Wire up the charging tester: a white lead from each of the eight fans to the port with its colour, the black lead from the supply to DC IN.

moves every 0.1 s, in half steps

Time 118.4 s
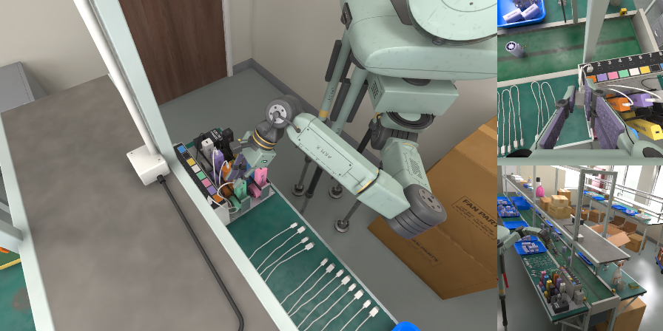C556 R489663347452585476456500590015e590638309

R394516538490484520500
R392524532490484520500
R392534522490486520500
R395542512490486517500
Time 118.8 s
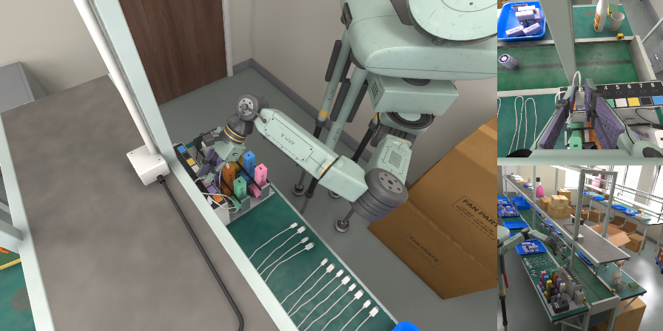C556 R467669353445576465446500584015e573636319

R404552501491488514500
R414562494493492510500
R433572490496496508500
R454570491
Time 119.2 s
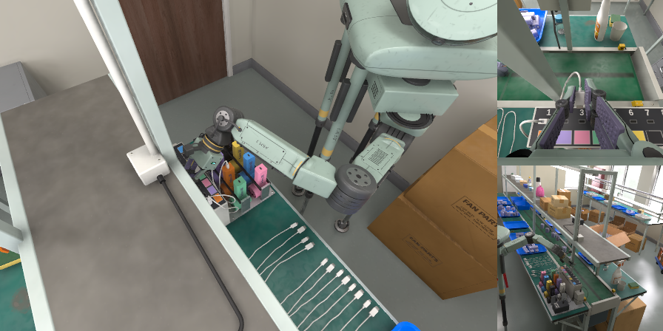C556 R451681352443571459441500581015e561642326

R476550495
hold
hold
hold
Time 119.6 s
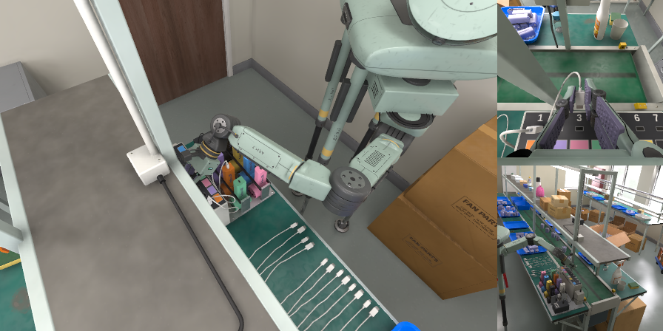C556 R449685351442571459442500581015e559645326

R500514500
R504526502
R510518507
R517500513
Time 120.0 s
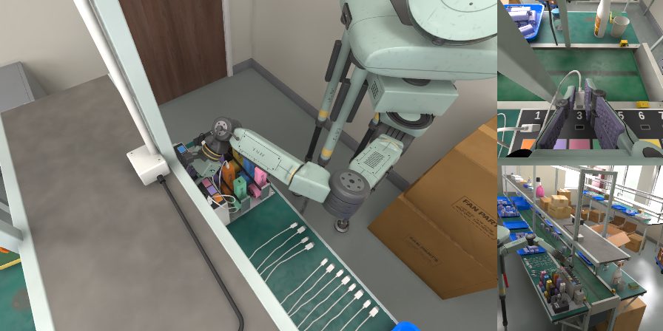C556 R450688352442570458442499581015e559647325

R522490516
R529488519500500497500
R529482513
R532478504
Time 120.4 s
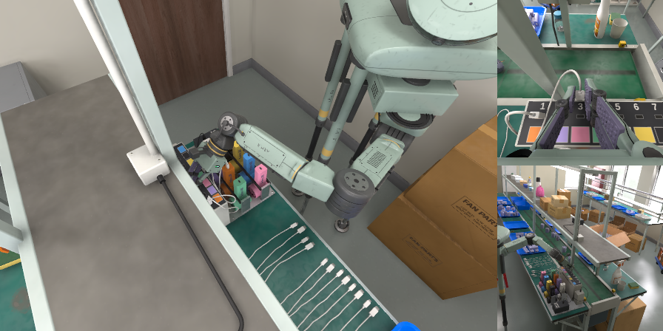C556 R454685354442570458441500581015e561645324

R540478493500500497500
R546486489
R543498488498500501500
R536506491
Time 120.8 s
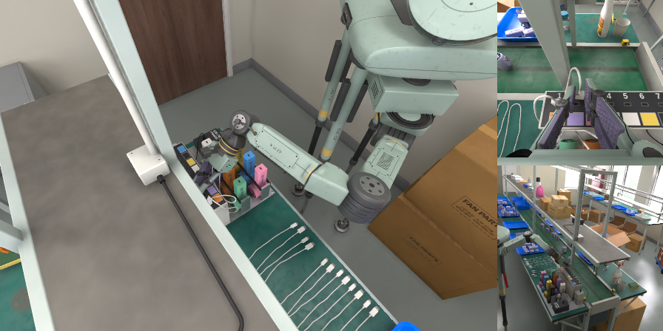C556 R463683352441569458442500581015e567642320

R522506496
hold
hold
hold
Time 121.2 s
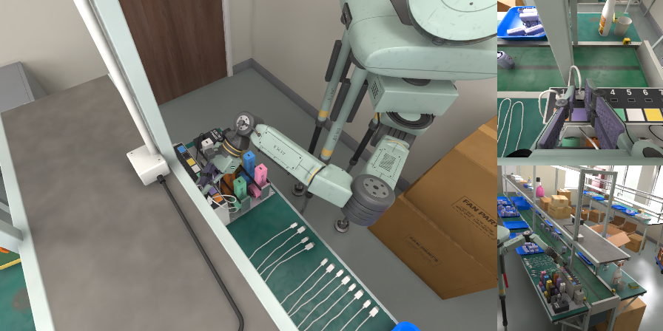C556 R465683352442569458441500581015e569642319

R501504502501498504500
R504508502502494506500
R503510500502496506500
R500510500501498502500
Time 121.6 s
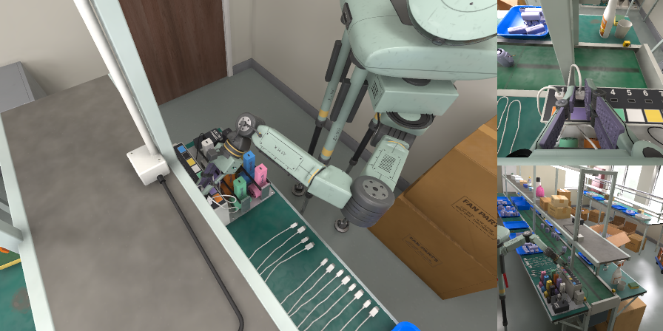C556 R465685352440568457440497580015e569643318

R500510500
R500510500
R500510500
hold
hold
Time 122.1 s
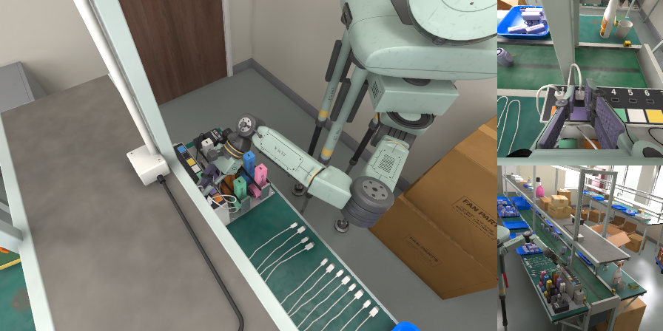C556 R465685352440567457439497579015e569644318

R500514500
R500520500
R500524500
R500528500
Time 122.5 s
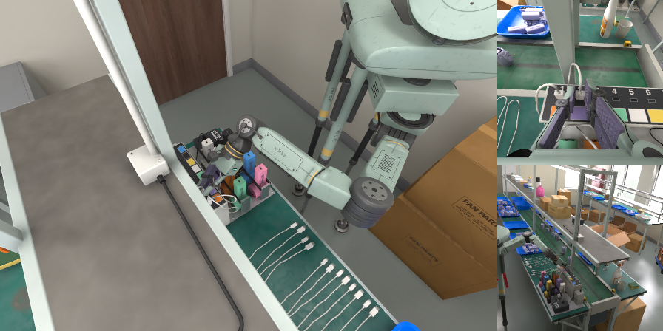C556 R465687352440567457439497579015e569645318

R500528500
R500530500
R499532498
hold
hold
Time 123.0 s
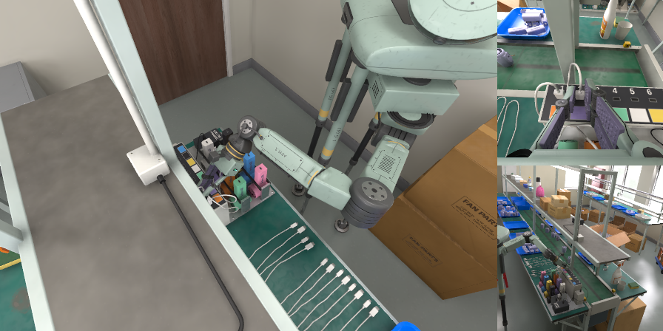C556 R466687352439566456439497579015e569645318

R499516498
R499502498
R499500498
hold
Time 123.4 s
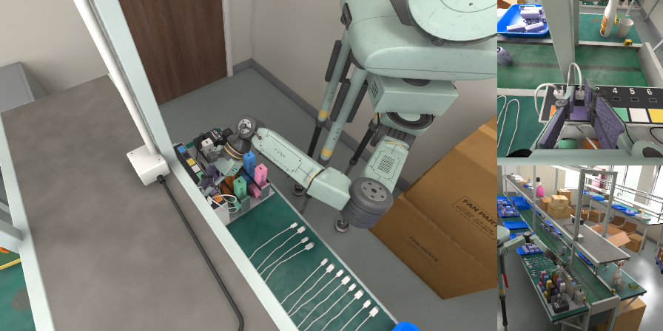C556 R465687352441568457439497579015e569645318

R500500500
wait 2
R500502500
R498504501500500500510
hold
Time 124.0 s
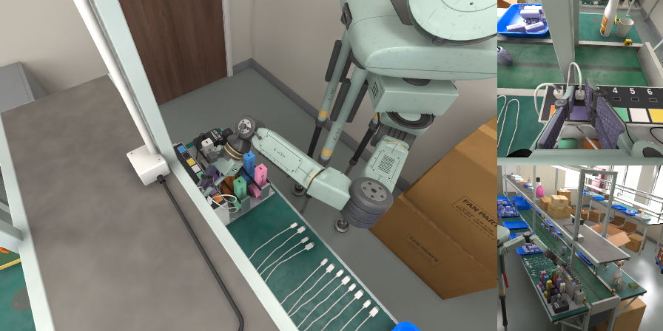C556 R465688352441568457439497579019e569645318

hold
hold
hold
hold
R510488507
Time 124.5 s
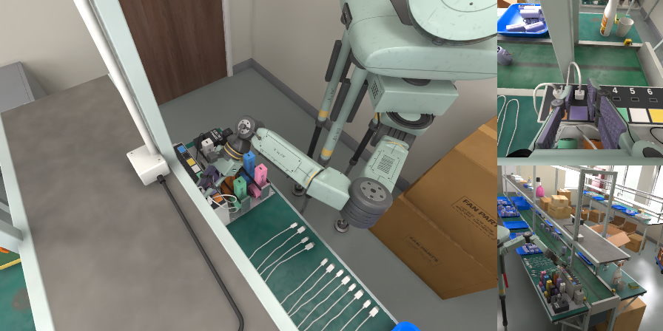C556 R465687352441568457439497579025e569645318

R523474515
R533458521502500499500
R537448517502500496491
R547438510506502491500
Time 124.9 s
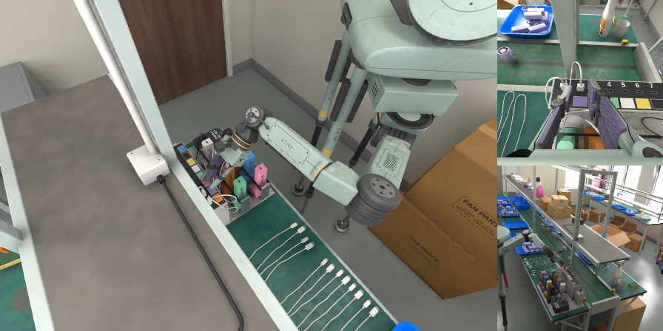C556 R472678356442569458440497580024e571641318

R557434503508502487500
R571438492511502485500
R583450484513504481500
R595472477515504479500
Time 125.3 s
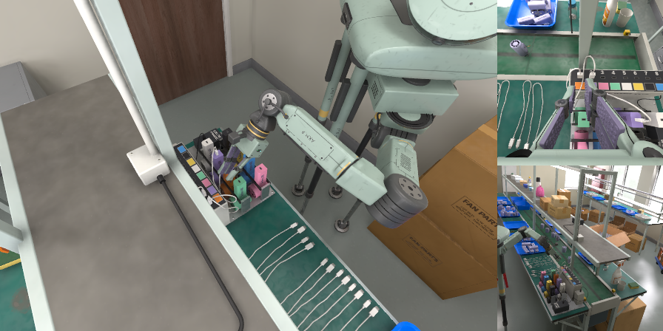C556 R488667354449579466442498581016e581635314

R602492477513504478500e567512466
R603516479513502478500
R603534479513502478500
R599550480513504478500
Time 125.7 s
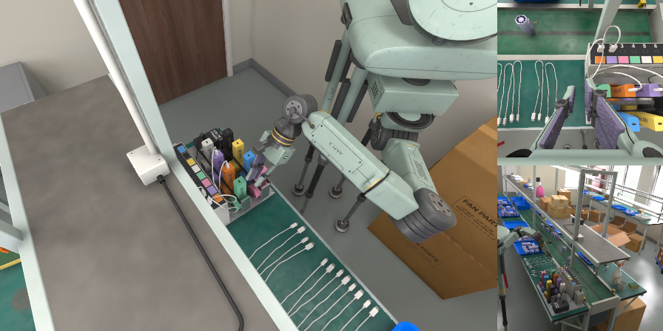C556 R509670350460588474443498582016e595639307

R595564480515504477500
R587574483515504477500e575524480
R583582484514502475500e573520484
R577584486512502476500
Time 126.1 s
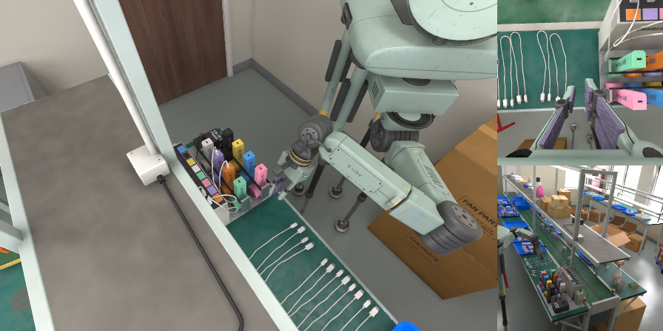C556 R527685347474595484445499584016e611645303

R571588488513504478500
R568590488513504478500
R565594487513504478500
R557594490512502479500
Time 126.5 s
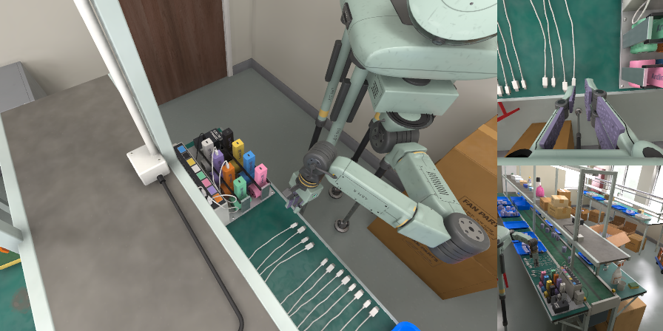C556 R540704344489599494447499585016e622656300

R547594493510502480500
R534592495510502483500e516552498
R521582495506502488500e509546499
R510548497502502493500e506528501
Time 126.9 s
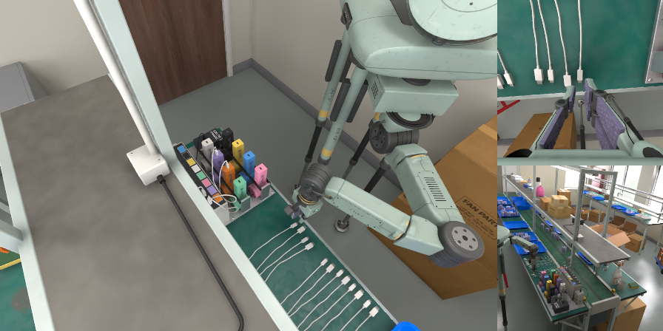C556 R547722343499600500448500586016e626666300

R504518499
R500500500500500500500
hold
hold
hold
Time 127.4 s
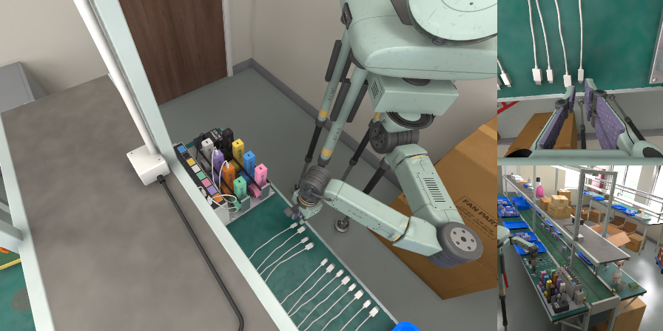C556 R547723343500600500449500586016e626667300

R483516490500502500500
R468532484500504500500
R467540482
R476534488500502500500
